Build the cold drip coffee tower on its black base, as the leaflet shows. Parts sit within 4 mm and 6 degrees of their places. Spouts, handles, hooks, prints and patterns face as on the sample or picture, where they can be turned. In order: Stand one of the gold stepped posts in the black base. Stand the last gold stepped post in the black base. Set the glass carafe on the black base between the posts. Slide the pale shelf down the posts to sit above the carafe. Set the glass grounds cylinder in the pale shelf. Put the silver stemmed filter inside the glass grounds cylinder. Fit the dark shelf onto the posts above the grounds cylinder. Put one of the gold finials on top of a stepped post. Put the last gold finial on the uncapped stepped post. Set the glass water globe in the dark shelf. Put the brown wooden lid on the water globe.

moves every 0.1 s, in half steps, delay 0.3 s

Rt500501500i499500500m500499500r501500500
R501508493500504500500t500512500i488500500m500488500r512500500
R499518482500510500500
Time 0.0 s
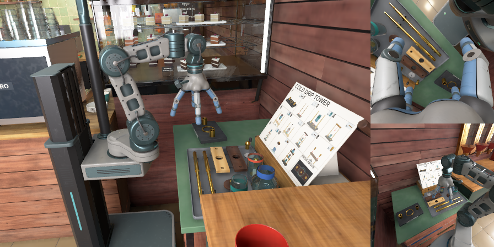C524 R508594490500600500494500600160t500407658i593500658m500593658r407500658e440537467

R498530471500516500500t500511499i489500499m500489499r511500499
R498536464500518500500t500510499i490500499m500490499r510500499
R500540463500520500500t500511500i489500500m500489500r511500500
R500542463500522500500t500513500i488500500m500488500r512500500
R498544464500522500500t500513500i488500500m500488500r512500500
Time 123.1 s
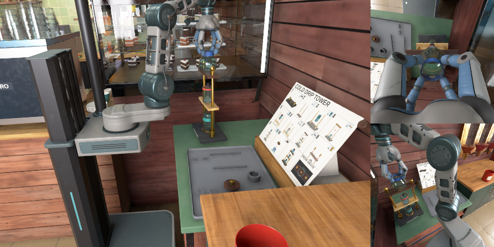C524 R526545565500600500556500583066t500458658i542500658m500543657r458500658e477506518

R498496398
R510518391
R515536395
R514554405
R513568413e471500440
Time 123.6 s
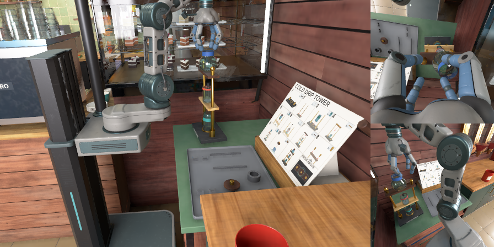C524 R523539552501600500556499583067t500457658i543500658m500543657r457500658e472505509

R512574415
R513576417
R512578420
R512580422
R512578420
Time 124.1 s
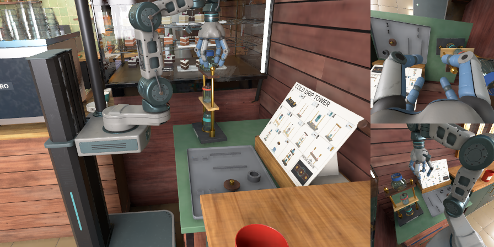C524 R527552527500600500556500583067t500457658i543500658m500543657r457500658e464505493

R511578421
R511578421
R512578420
R512578420
R511580421
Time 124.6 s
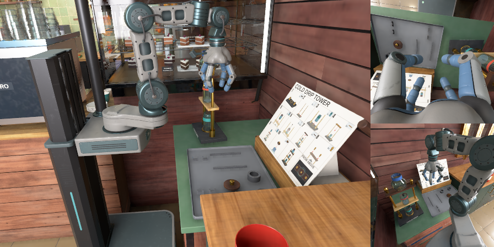C524 R530575504500600500556500583067t500457658i543500658m500543657r457500658e461505485

R511580421
R512580422
R512580422
R512580422
R512582422
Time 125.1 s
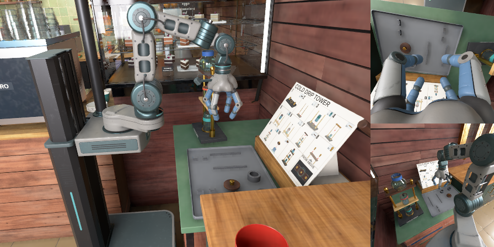C524 R533594485500600500556500583067t500457658i543500658m500543657r457500658e467505480

R513582424
R512584427
R511586430
R511586437
R510580448
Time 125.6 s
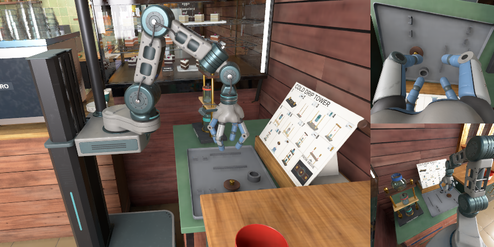C524 R536616464500600501556500583067t500457658i543500658m500543657r457500658e481509472

R507562471
R504542486
R503520496
R502506499
hold
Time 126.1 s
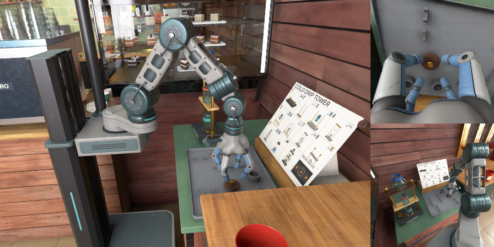C524 R538639448500600501556500583067t500457658i543500658m500543657r457500658e495518461

hold
hold
R500506500t500506500i494500500m500494500r507500500
R500512500t500512500i488500500m500488500r513500500
R500514500t500512500i488500500r513500500
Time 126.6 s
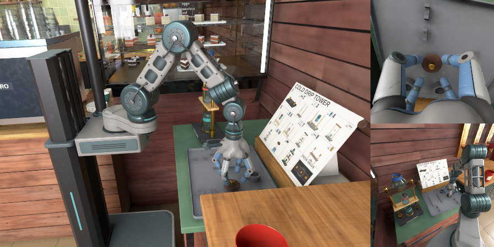C524 R539642447500600500556500583067t500457658i543500658m500543657r457500658e497519461

R500512500t500504500i495500500m500495500r504500500
R500512500t500506498i490500497m500491497r510500497
R500514500t500503500i496500500m500496500r504500500
R502514499t500506498i491500497m500491497r510500497
R502512499t500513495i481500492m500482492r519500491
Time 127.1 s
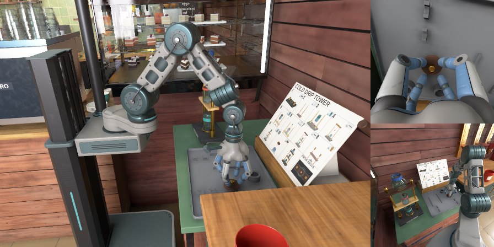C524 R539645447500600500556500583045t500468658i532500658m500532657r468500658e498521460

R500508500t500502499i496500499m500497499r504500499
Rt500506498i490500496m500491497r510500496
Rt500493504i512500506m500510506r487500506
Rt500494503i510500504r489500504
Ri511500505m500509504r488500505
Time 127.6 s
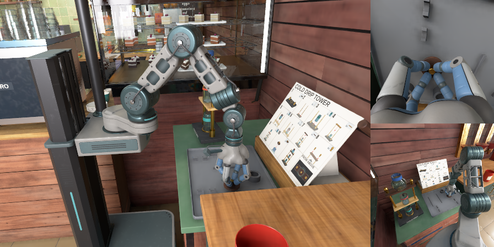C524 R539648447500600500556500583021t500478654i518500653m500519653r483500653e500523459

Rt500503500i498500501m500498501r501500501
Rt500504500i496500500
Rt500504500i495500500r505500500
Rt500504500i495500500m500496500r505500500
Rt500504500i495500500m500496500r505500500
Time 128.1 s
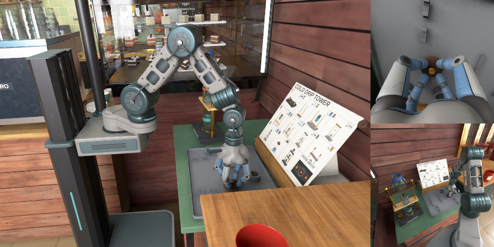C524 R539647447500600500556500583031t500475657i525500658m500525657r474500658e500523459

Rt500504500i495500500m500496500r505500500
Rt500504500i495500500m500496500r505500500
Rt500504500i495500500m500496500r505500500
Rt500500501i495500500m500496500r503500500
Rt500499500i500500499m500495500r500500499
